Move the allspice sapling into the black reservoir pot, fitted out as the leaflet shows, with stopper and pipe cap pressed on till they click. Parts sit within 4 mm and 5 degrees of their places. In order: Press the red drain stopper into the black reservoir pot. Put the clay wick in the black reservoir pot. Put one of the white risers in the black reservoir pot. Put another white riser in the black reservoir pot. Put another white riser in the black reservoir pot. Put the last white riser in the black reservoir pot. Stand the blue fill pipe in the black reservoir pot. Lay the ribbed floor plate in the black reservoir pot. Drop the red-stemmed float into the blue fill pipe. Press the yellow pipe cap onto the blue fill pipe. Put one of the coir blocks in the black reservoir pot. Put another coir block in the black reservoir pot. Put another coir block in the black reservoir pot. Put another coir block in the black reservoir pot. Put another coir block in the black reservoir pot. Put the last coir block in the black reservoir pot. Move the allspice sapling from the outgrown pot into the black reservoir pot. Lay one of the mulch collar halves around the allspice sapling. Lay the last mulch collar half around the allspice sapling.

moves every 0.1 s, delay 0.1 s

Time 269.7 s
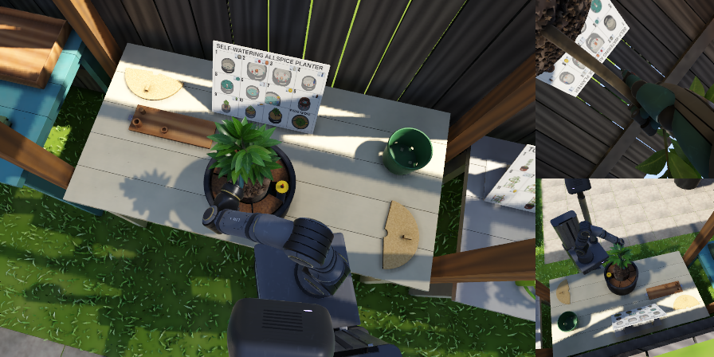C573 R493757340588513546455491589000t554581566i519539547m504538545e519697276

R501533500e478511512
R501529500e480511510
R501525500
R501516500
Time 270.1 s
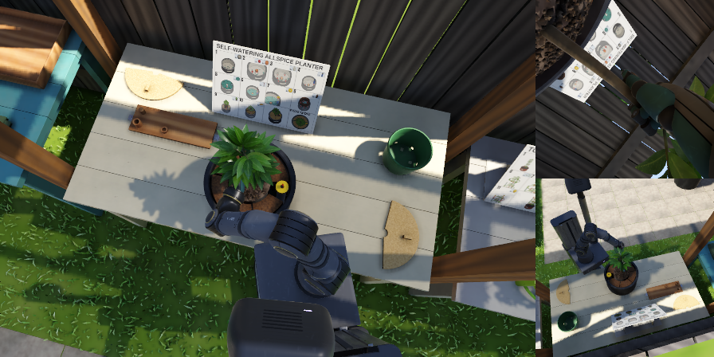C573 R493768340588512546455491589000t554581566i519539547m504538545e511700280

hold
hold
hold
hold
R501499500
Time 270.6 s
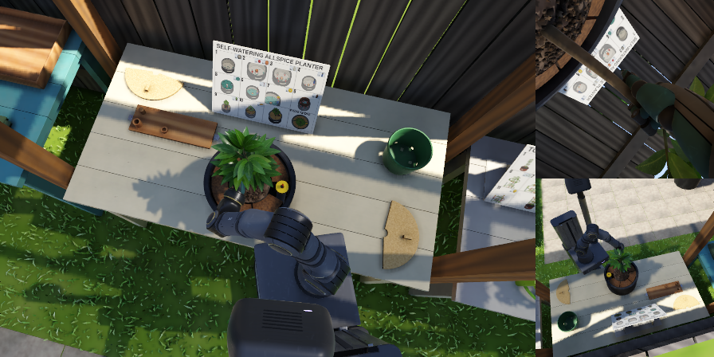C573 R493770340588513546455491589000t554581566i519539547m504538545e510701281

R501501501
R501503501
R501504501
R501505500
R501505500
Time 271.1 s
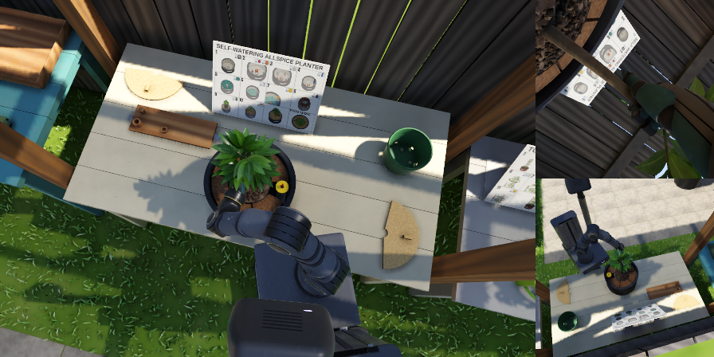C573 R493772340588513546455491589000t554581566i519539547m504538545e509702282

R501505500
R501504500
R501504500
R502505500
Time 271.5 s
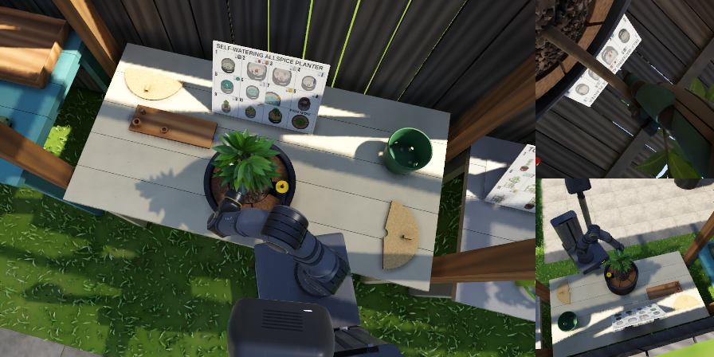C573 R493774340588513546455491589000t554581566i519539547m504538545e508703283

R502505500
R501498500
hold
hold
